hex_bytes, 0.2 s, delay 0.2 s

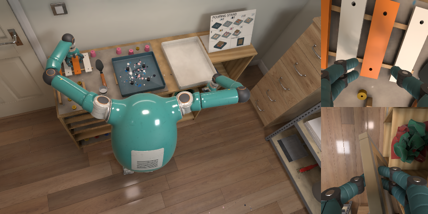R 552 1490 894, 0 100 1, -38 -1 92, 9, tips 0 -13 144, 12 13 145, -12 12 146. L -431 1382 1026, 0 100 0, 87 0 49, 53, tips 0 35 145, 12 -35 147, -12 -34 147. Base. Camera 1476, 11 88 46, 99 -13 0

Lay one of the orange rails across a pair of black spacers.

800800800800800800FF38008008008008008008008008008CC5A280C8038078C6941800800800800800800800800800800800800
